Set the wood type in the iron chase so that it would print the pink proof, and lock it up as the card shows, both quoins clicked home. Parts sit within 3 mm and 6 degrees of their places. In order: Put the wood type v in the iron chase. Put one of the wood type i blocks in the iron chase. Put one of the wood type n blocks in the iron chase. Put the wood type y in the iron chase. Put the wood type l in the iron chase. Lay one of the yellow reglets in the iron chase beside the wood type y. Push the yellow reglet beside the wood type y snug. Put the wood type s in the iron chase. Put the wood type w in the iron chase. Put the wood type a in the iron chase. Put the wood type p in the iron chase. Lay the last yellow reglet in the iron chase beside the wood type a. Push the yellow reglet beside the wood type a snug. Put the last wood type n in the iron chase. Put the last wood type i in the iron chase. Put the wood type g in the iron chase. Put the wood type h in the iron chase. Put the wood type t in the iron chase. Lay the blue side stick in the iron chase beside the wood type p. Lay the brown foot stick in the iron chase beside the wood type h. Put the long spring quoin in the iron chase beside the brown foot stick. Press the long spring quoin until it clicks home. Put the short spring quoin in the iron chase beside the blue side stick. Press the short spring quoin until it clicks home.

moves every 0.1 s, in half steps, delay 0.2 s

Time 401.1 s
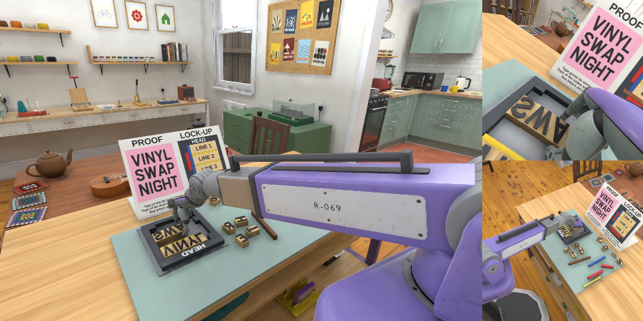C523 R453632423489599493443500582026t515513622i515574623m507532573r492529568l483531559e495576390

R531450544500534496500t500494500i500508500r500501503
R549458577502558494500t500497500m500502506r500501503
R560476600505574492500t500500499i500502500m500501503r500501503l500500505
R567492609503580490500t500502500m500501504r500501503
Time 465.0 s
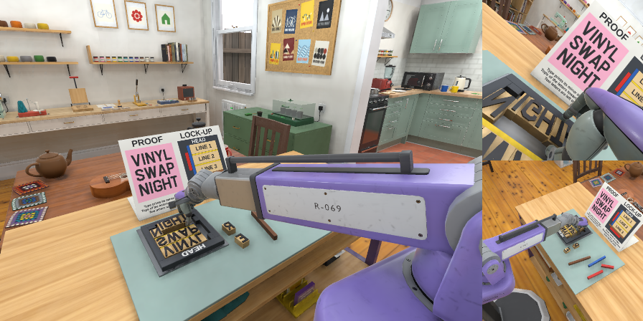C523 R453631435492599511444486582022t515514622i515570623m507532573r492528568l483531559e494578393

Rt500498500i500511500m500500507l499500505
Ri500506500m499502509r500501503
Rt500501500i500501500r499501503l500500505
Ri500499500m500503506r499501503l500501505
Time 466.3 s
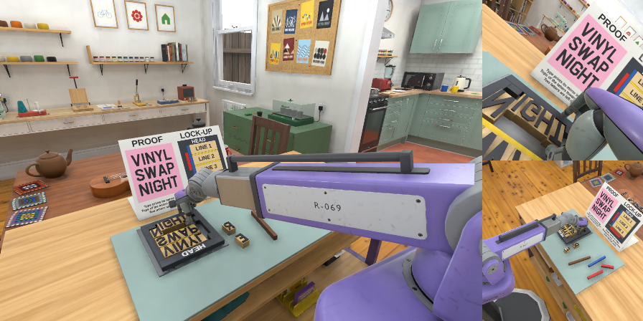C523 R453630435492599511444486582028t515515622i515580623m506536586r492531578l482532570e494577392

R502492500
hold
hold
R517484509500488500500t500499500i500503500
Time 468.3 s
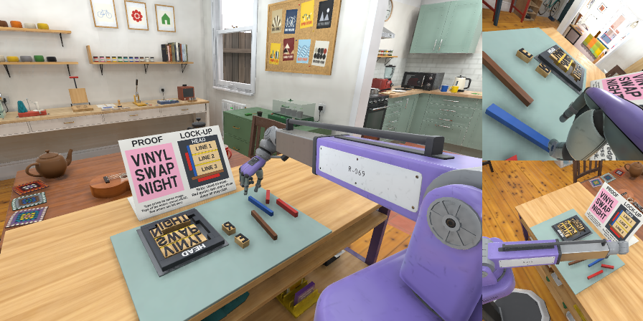C523 R513624470498600500416499446015t515523622i515571623m506536586r492531578l482532570e542570464

hold
hold
hold
hold
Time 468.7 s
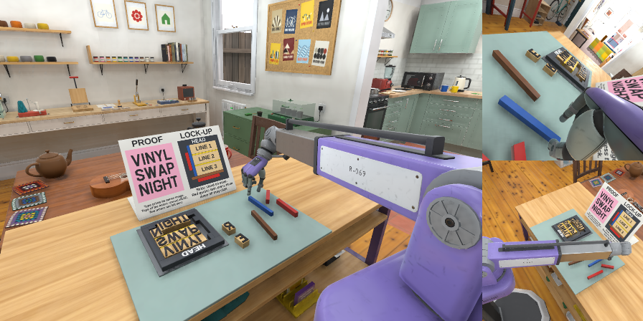C523 R515625471500600500418500442015t515523622i515571623m506536586r492531578l482532570e542571466

R500498498
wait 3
R509512489t500504500i501493500
R513528479t500505500i501492499
R511534483t500505500
R506528492t500505500
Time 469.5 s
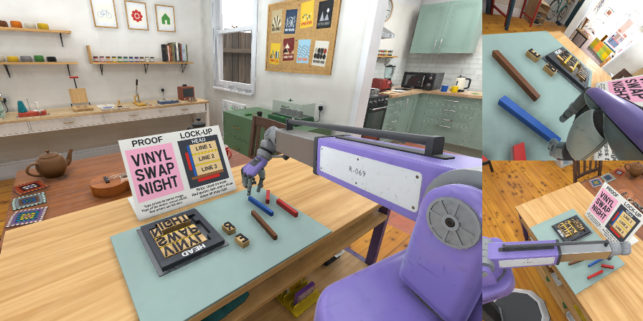C523 R515626470500600500418500442014t515524622i515569623m506536586r492531578l482532570e542571466

R502520498t499505500i499500500
R502512500t499505499i499501500
R502506500t500505499
R502504498t500505500
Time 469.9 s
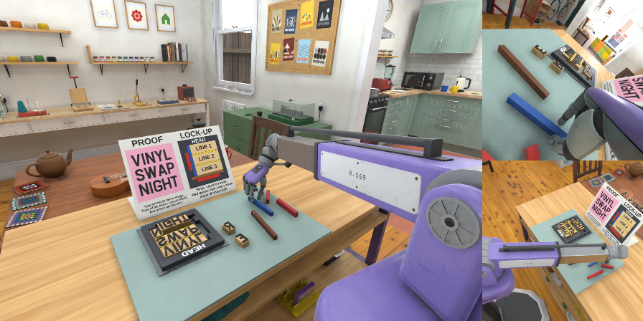C523 R517632468500600500418500442004t515531622i516563622m506536586r492531578l482532570e543577464

hold
Rt500503500i500501500
Rt500504500
Rt500504500
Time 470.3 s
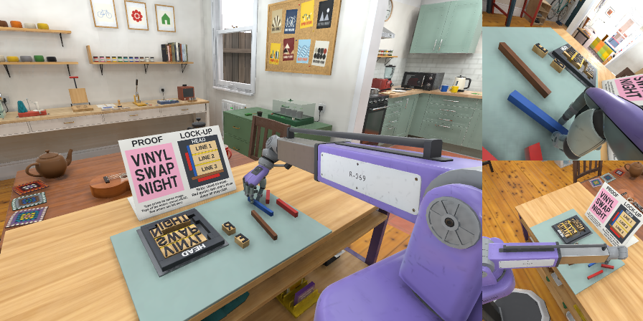C523 R517634468500600500418500442000t515536622i516564622m506536586r492531578l482532570e543578464

Rt500504500i500501500
Rt500501500i499505501
Rt500506497i500499500m500499499r500500499l501500500
Rt501512495i501491499m500498496r500499496l501499497
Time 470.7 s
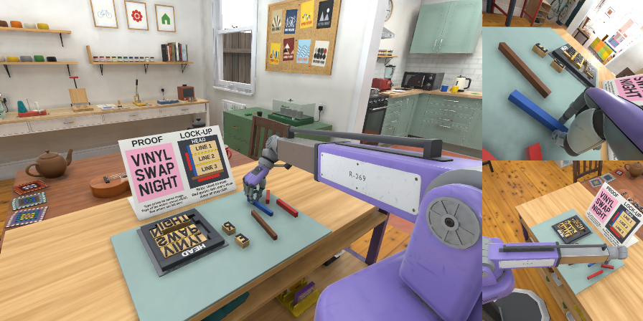C523 R517633468500600500418500442000t515539623i515566622m506537587r492531578l482532570e543578464

Rt502516493i502485497l502499496
Rt501514494m500498496r500499496
Rt501515494m500498496r500499496l502500496
Rm500498496r500499496l501499496
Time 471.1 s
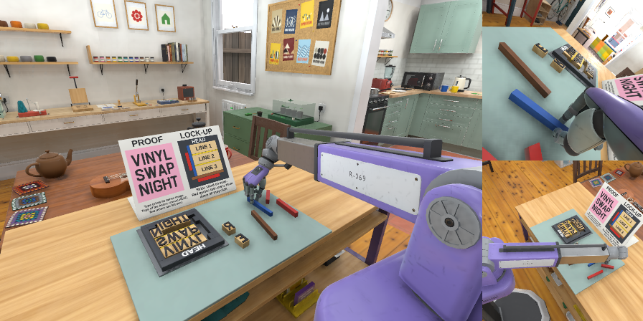C523 R517634468500600500418500442000t516542621i515564622m506536585r492530575l483531567e543578464

R500494500m500498496r500499496l501499496
R500478500t501514494m500498496r500499496l501499496
R496460496m500498496r500499496l501500497
R473444476m501498496r500499496l500500497
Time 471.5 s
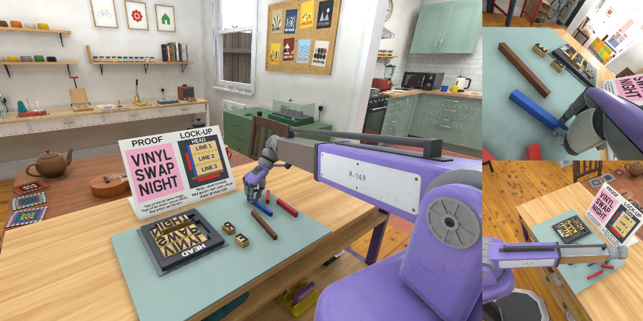C523 R517633468500600500418500442000t516542621i515565623m506536583r492529571l483530562e543578464

R443442456m501499496r500499496
R416460439
R400484430m500499496r500500497l500501499
R393496421
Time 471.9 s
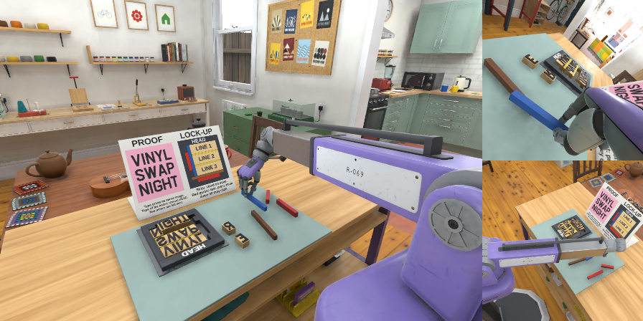C523 R509623463500600500418500442000t516542621i515565623m507535581r492528566l483530558e538569459

R391500421500502502500i502487497m500499496
R393500423
R393500423m500499496r499501498
R402506428m500499496
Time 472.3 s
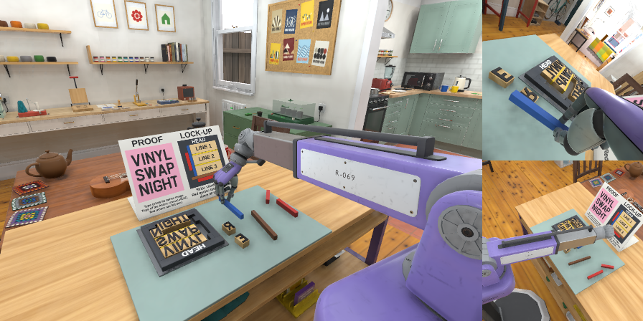C523 R487622447501600500418501443000t516542621i515565623m506535578r492528565l483531557e520567446

R420512439
R441514456m500499496
R462510472
R481504485
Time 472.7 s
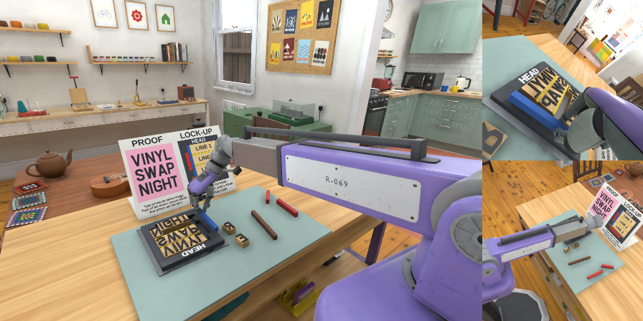C523 R468624434501600500418500443000t515542621i515565623m507534574r492529564l483531557e504569433

Rm500499498
hold
hold
hold
hold
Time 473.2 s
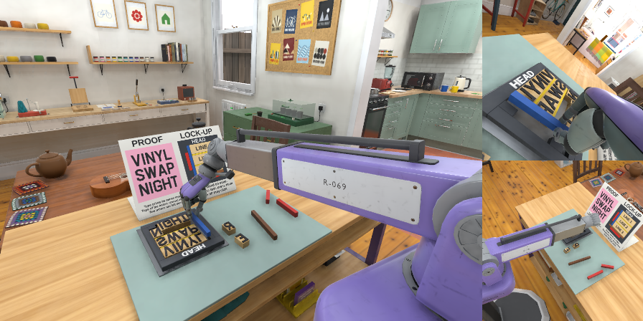C523 R464625431500600500418500443000t515542621i515565623m507533571r492529564l483531557e499570430

R504498500
hold
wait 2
R508504505494504500500
R511510509490506499500
